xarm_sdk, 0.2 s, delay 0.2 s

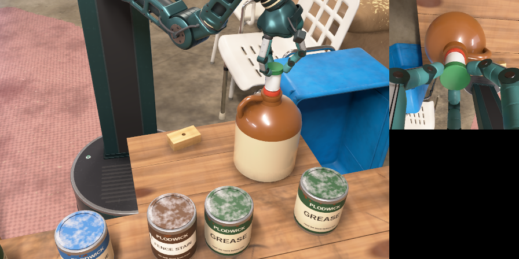R 499 403 994, 1 1 -100, -38 -92 -1, 36, tips 0 -25 152, 24 14 151, -23 13 151. Camera 1323 89 1521, -76 11 -64, 16 99 -2
arm.set_servo_cartesian([498.8, 402.8, 993.9, -179.4, -0.3, -22.6])
arm.set_gripper_position(206)
arm.move_thumb(0.0, -24.6, 151.7)
arm.move_index(23.6, 13.6, 151.2)
arm.move_middle(-23.1, 13.4, 151.3)

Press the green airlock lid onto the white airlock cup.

arm.set_servo_cartesian([499.6, 403.5, 998.7, -180.2, 0.1, -22.6])
arm.set_gripper_position(120)
arm.move_thumb(0.0, -4.4, 142.5)
arm.move_index(-3.1, -1.6, 136.3)
arm.move_middle(2.7, -0.1, 137.9)
